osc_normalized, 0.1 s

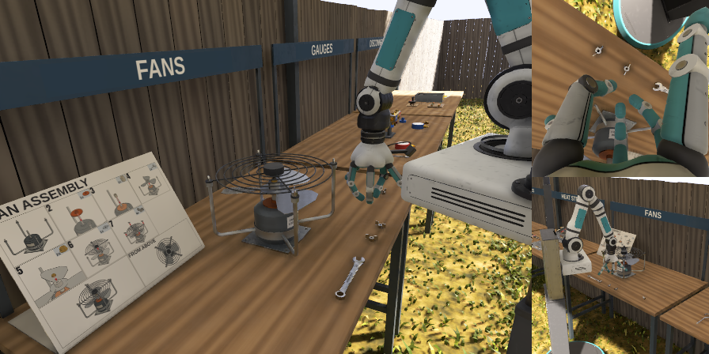R 355 66 129, -1 0 -100, -3 100 0, 29, tips 0 -22 147, 109 -35 132, 13 18 147, -13 18 146, -112 -36 130. Base. Camera -227 779 526, 78 -51 -35, -57 -82 -6

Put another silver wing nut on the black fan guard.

[-0.025, 0.009, -0.129, -0.003, 0.004, 0.094, 0.64, 0.000, 0.000, 0.000, 0.000, 0.000, 0.000, 0.000, 0.000, 0.000, 0.000, 0.000, 0.000, 0.000, 0.000, 0.000, 0.000, 0.000, 0.000]
